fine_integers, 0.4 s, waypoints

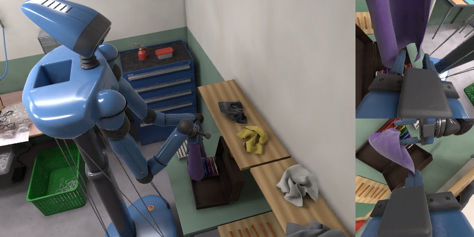R 468 -72 397, 38 33 -86, 38 80 47, 5. L 434 2 225, -43 -78 -46, -88 48 0, 47. Base. Camera 201 -1064 1463, 12 75 -66, 97 -24 -9
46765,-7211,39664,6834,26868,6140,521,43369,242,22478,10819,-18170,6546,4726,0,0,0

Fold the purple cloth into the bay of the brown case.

46746,-7207,39620,6846,26865,6137,31,43354,37,22335,10933,-18221,6575,4428,-2,37,4
